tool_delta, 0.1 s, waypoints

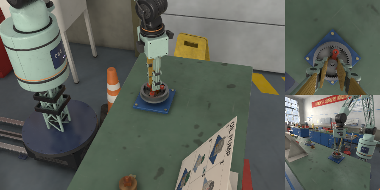R 5 856 1047, 0 100 0, 34 0 -94, 27. Camera 952, -3 66 75, 100 5 0

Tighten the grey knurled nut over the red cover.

R500500500500500501473
